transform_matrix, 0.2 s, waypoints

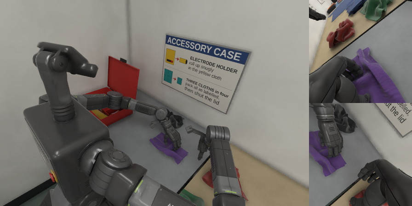R 434 -341 963, -14 0 -99, 92 38 -13, 49, tips 15 15 125, 21 79 126, 4 79 125, -13 80 121, -27 82 109. L 475 -146 815, -1 -1 -100, 1 100 -1, 48, tips 15 -15 124, 21 -78 125, 4 -79 125, -13 -76 122, -28 -78 109. Base. Camera -92 -469 1559, 64 54 -55, 67 -74 5
right matrix: -0.375 0.916 -0.141 0.434 0.925 0.379 -0.002 -0.341 0.052 -0.131 -0.990 0.963; gripper: 0.049; thumb: 0.015 0.015 0.125; index: 0.021 0.079 0.126; middle: 0.004 0.079 0.125; ring: -0.013 0.080 0.121; little: -0.027 0.082 0.109
left matrix: -1.000 0.013 -0.006 0.475 0.013 1.000 -0.008 -0.146 0.006 -0.008 -1.000 0.815; gripper: 0.048; thumb: 0.015 -0.015 0.124; index: 0.021 -0.078 0.125; middle: 0.004 -0.079 0.125; ring: -0.013 -0.076 0.122; little: -0.028 -0.078 0.109
base: 0.000 0.000 0.000

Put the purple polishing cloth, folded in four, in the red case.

right matrix: -0.375 0.916 -0.141 0.434 0.926 0.379 -0.002 -0.341 0.052 -0.131 -0.990 0.963; gripper: 0.050; thumb: 0.015 0.014 0.125; ring: -0.013 0.079 0.121; little: -0.027 0.081 0.109
left matrix: -1.000 0.013 -0.008 0.475 0.013 1.000 -0.004 -0.145 0.008 -0.004 -1.000 0.811; gripper: 0.021; thumb: 0.017 -0.036 0.120; index: 0.021 -0.068 0.123; middle: 0.004 -0.073 0.124; ring: -0.013 -0.073 0.122; little: -0.028 -0.076 0.109
